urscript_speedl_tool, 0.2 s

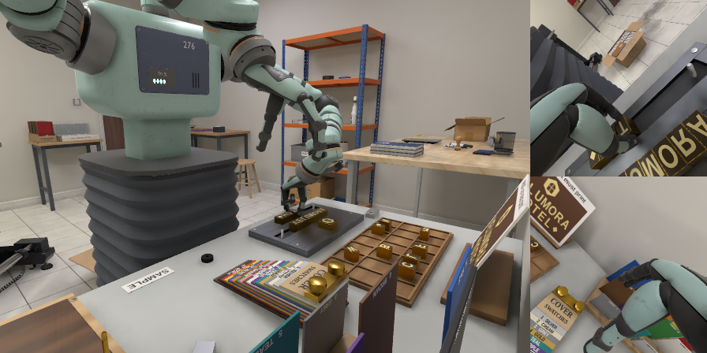R 32 53 414, 0 100 0, 76 0 -65, 81, tips 13 -10 103, 18 89 104, 3 90 105. L 75 271 768, 2 100 0, 76 -1 -65, 11, tips 13 -23 104, 12 -55 105, 6 -38 53. Base. Camera 303, 0 22 98, 100 0 0

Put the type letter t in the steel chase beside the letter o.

speedl(in_tool([0.000, 0.000, 0.000, 0.00, 0.00, 0.00]), a=5) # right
rq_move(0) # right
set_thumb([0.000, 0.000, 0.000]) # right
set_index([0.000, 0.000, 0.000]) # right
set_middle([0.000, 0.000, 0.000]) # right
speedl(in_tool([-0.011, 0.003, 0.003, 0.04, 0.00, 0.00]), a=5) # left
rq_move(255) # left
set_thumb([0.000, 0.000, 0.000]) # left
set_index([0.000, 0.000, 0.000]) # left
set_middle([0.000, 0.000, 0.000]) # left
set_base([0.000, 0.000, 0.00])
